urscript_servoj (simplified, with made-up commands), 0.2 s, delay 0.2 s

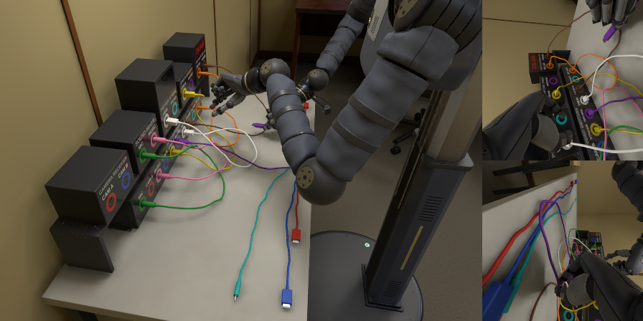R joints 5 59 -68 115 -53 -21 32, 366 -169 43, 75 -4 -66, 10 99 5, 0, tips 15 37 124, 17 53 126, 7 44 64, -10 41 57, -21 41 52. L joints 24 18 -59 115 -9 -67 -16, 500 -7 184, 70 28 -65, -38 93 0, 15, tips 15 -26 124, 15 -68 125, 6 -43 74, -10 -41 66, -22 -39 60. Torso joints 800. Base. Camera 266 829 673, 15 -78 -61, -98 -18 0
right: servoj([0.0866, 1.0382, -1.1791, 2.0131, -0.9218, -0.3631, 0.5563])
right: rq_move(255)
right: set_thumb([0.015, 0.037, 0.124])
right: set_index([0.017, 0.053, 0.126])
right: set_middle([0.007, 0.044, 0.064])
right: set_ring([-0.010, 0.041, 0.057])
right: set_little([-0.021, 0.041, 0.052])
left: servoj([0.4217, 0.3119, -1.0324, 2.0064, -0.1625, -1.1642, -0.2839])
left: rq_move(216)
left: set_thumb([0.015, -0.026, 0.124])
left: set_index([0.015, -0.068, 0.125])
left: set_middle([0.006, -0.043, 0.074])
left: set_ring([-0.010, -0.041, 0.066])
left: set_little([-0.022, -0.039, 0.060])
set_torso([0.800])
set_base([0.000, 0.000, 0.0000])

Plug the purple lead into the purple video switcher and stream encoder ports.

right: servoj([0.0954, 1.0430, -1.1829, 2.0199, -0.9082, -0.3652, 0.5491])
right: set_thumb([0.016, 0.048, 0.121])
right: set_index([0.019, 0.041, 0.121])
right: set_middle([0.007, 0.045, 0.063])
right: set_ring([-0.010, 0.042, 0.056])
left: set_thumb([0.015, -0.025, 0.124])
left: set_index([0.015, -0.067, 0.125])
left: set_middle([0.006, -0.044, 0.074])
left: set_ring([-0.010, -0.041, 0.065])
left: set_little([-0.021, -0.039, 0.060])
